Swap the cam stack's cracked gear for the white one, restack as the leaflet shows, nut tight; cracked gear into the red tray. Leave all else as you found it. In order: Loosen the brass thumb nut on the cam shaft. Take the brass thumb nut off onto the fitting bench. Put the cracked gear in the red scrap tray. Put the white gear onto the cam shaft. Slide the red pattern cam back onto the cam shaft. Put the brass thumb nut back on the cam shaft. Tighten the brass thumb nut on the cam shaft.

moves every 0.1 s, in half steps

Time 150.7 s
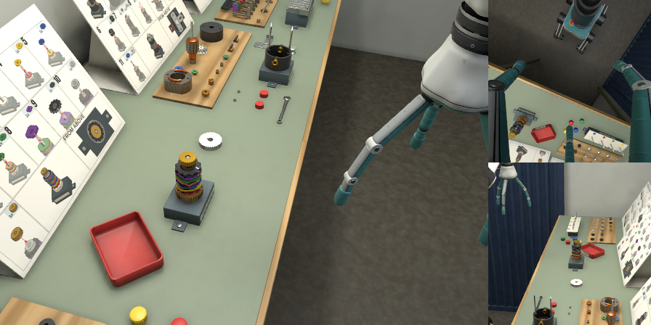C543 R557598345500600500468500405175t500404700i583548700m417548700e581540432

R502498498
B503504500
B510514500
B518527500
R492502486 B525539499
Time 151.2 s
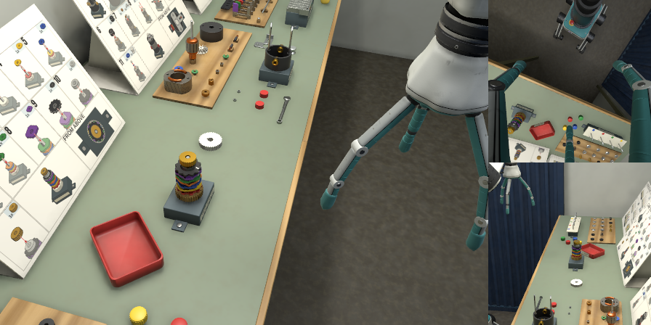C543 R550597342500600499468499405175t500404700i583548700m417548700e575540427

B530545499
B531546500
B528541500
B522531500
B514518500
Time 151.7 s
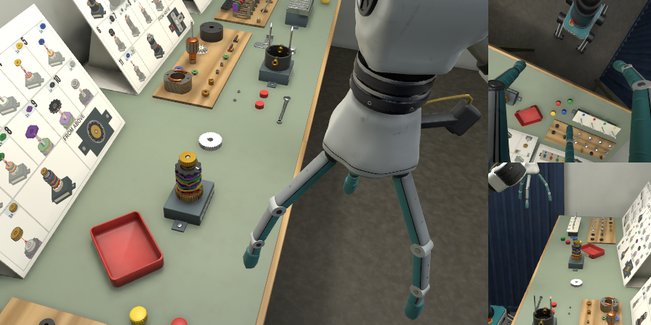C543 R528598322501600501468501405175t500404700i583548700m417548700e554540411

hold
hold
hold
hold
hold
